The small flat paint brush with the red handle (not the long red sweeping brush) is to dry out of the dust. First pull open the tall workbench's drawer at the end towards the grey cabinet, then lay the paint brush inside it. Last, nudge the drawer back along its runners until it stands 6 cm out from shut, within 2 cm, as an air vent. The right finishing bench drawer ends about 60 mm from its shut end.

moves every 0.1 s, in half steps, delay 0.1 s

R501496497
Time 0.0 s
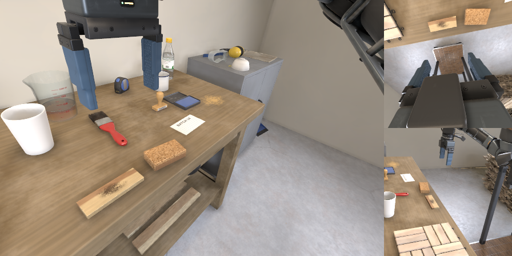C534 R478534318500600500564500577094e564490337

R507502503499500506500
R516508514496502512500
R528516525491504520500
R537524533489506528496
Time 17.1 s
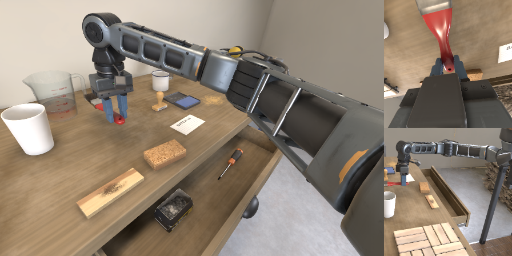C534 R453579373500600500572500569030e536533343

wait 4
R501498497
hold
hold
R500496500501500502500
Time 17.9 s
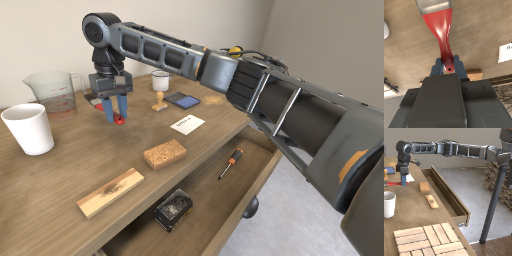C534 R453580373500600500572500569030e536534342

R502496499
R508496497507494500500
R517498497515488498500
R527500497521482496500
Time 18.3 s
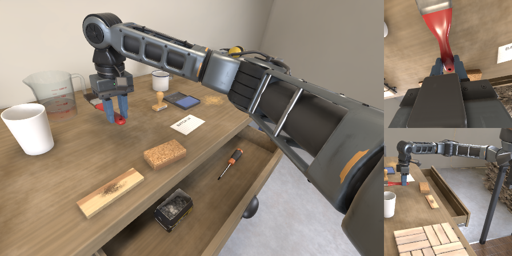C534 R454580373501600505570496572030e538534343

R534504498526478496500
R536502497527476495500
R537502495529474494500
R540500496527474495500e553486498
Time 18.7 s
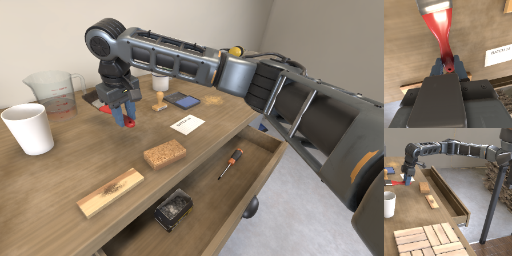C534 R461581372502597524556479580030e548533343

R542498495526472496500
R545496496526472496500
R546496495524470497500
R547494496523468495500
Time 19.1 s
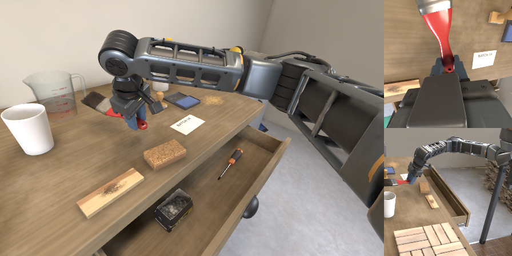C534 R471582372498591542538462584030e561531341

R549492495521468496500
R552494493518468496500
R555492494517466497500
R555492494514464496500e584484468
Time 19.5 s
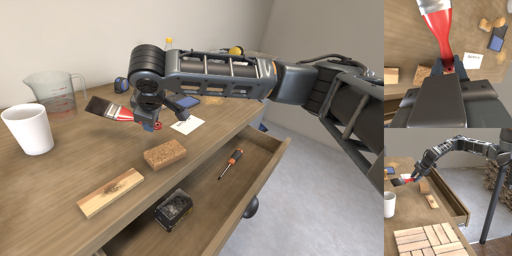C534 R481581371489584553516449585030e576529337

R557492493511464495500e584478464
R560494491507464493500
R561494488505464492500
R563496487502462492500
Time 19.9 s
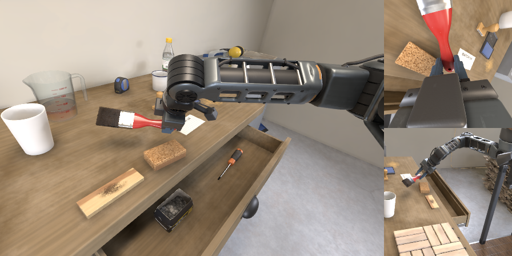C534 R493580369479582553490444582030e594525329

R563496484501462490500
R564498481497464488500e566460451
R563498477494466487500
R563498472489466486500
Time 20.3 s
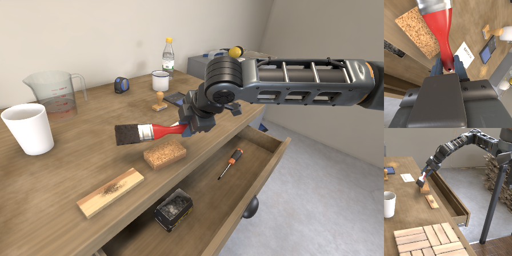C534 R507580366473585546464447577030e608517318

R564498470488468484500
R562496468484470482500
R561498466483472480500
R557508467480474479500e507452481
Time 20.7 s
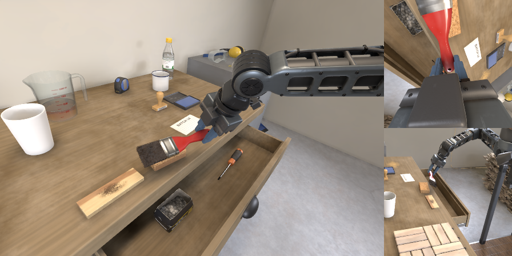C534 R520581359476592530442461571030e615507311

R555518470479476478500
R554528473478478476500
R554538473478478476500
R551554475478480476500
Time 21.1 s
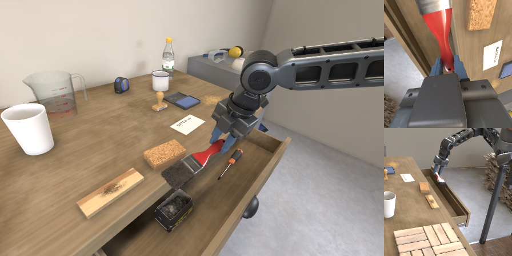C534 R531587354488598513426483564030e615502310

R546570476479482478500
R533588482485488483500e481538526
R521598489492492491500e486552523
R510602494495496496500e487566520
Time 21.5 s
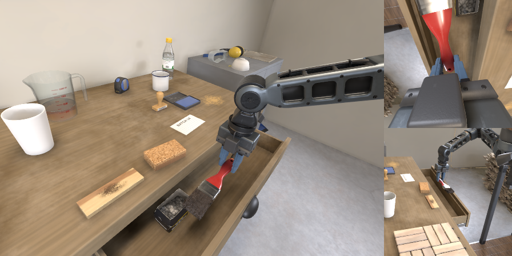C534 R538606351499600501418499558030e611510315

R504602495e489574516
R501604497
R501596497
R501586497
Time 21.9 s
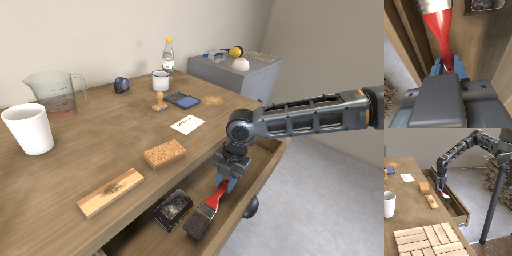C534 R539628350500600499418501557030e609526317

R499562498e489544505
R501540497e490528504
R501526497e492514505
R499512498e495508503
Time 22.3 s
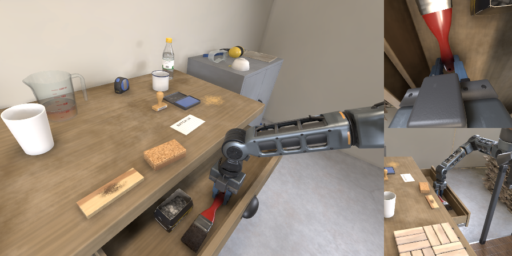C534 R539639350500600500418500557030e607533318

Re498502501
hold
hold
R501496497500500500518
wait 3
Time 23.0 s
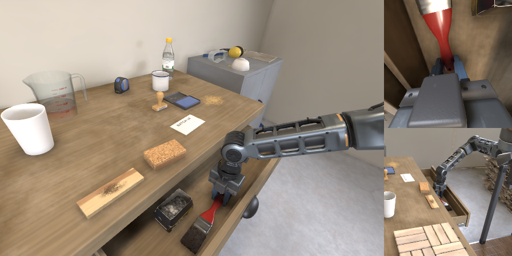C534 R539639350500600500418500557030e607533318

hold
hold
hold
hold
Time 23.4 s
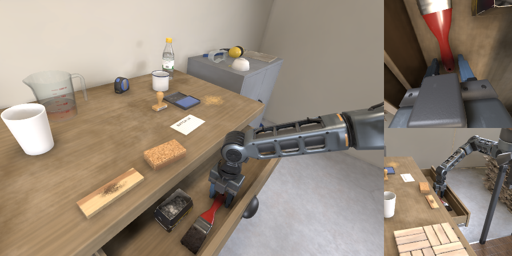C534 R539639350500600500418500557048e607533318

R502484499
R502462499
R500434500500500500493
R499410498
R501394497500500500485
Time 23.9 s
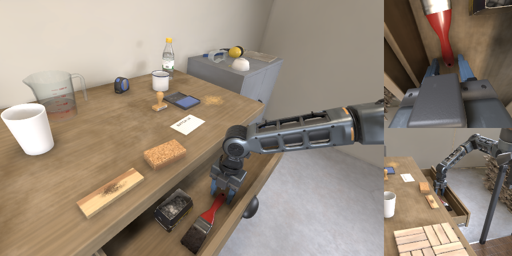C534 R539630351500600500418500557048e609525317

R503388498
R520398487499502498473e518420479
R551420473496504493500e529428463
R578448458492506491477e537444451
